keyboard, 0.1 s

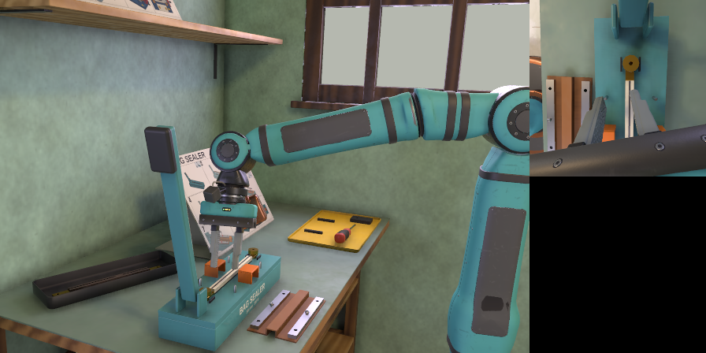R -69 382 948, -5 95 -30, -99 0 15, 33. Camera 1305, 1 21 98, 100 -3 0

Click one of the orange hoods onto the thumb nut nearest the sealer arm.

> d6 w9 q11
